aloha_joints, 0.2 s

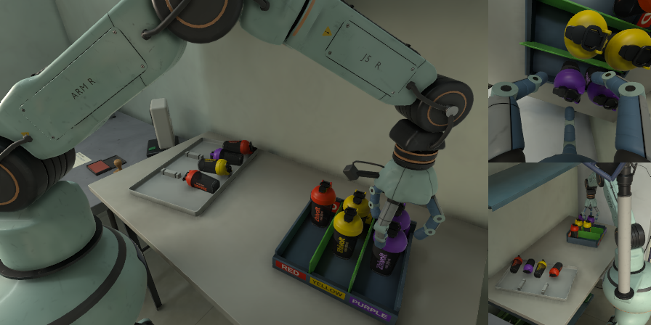R joints 47 48 70 3 59 -42, 423 -459 130, -1 -1 -100, 99 -12 -1, 76, tips 0 -46 146, 40 23 146, -40 23 146. Torso joints 315. Base. Camera -32 -512 516, 62 59 -51, 67 -74 -5
[0.817, 0.837, 1.225, 0.055, 1.023, -0.728, 0.54, 0.000, -0.046, 0.146, 0.040, 0.023, 0.146, -0.040, 0.023, 0.146, 0.315, 0.000, 0.000, 0.000]

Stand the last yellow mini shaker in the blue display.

[0.789, 0.747, 1.295, 0.045, 1.034, -0.781, 0.54, 0.000, -0.046, 0.147, 0.040, 0.023, 0.146, -0.040, 0.023, 0.146, 0.315, 0.000, 0.000, 0.000]
